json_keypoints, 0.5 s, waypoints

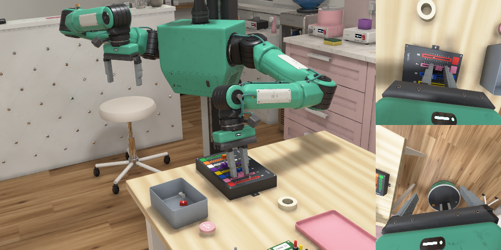R 578 -1 1047, 0 0 -100, 0 -100 0, 110. L 676 456 851, 15 21 -97, 82 -57 1, 27. Camera 1659 914 1414, -79 -50 -36, -51 86 -6
{"right": {"points": [578.2, -0.8, 1166.7, 578.0, 63.9, 1046.6, 577.9, -66.1, 1046.8]}, "left": {"points": [657.1, 431.4, 967.0, 694.9, 443.0, 851.3, 656.4, 469.9, 851.0]}}

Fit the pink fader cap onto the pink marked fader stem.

{"right": {"points": [578.3, -1.0, 1166.4, 578.1, 63.9, 1046.3, 578.1, -66.1, 1046.5]}, "left": {"points": [640.8, 426.2, 1039.2, 678.4, 437.8, 923.5, 640.0, 464.6, 923.2]}}
